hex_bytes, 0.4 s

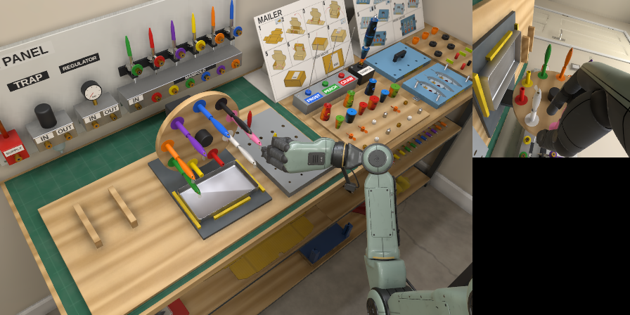R 120 768 727, -56 35 75, -83 -19 -53, 16, tips 20 32 149, 21 81 150, 8 53 84, -14 50 75. Base. Camera 1732, 2 74 67, 100 -3 0

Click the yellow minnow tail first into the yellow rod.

7675A7A3AA30D7A9E3DD78008008008008008008017F781E8007F0824800800800
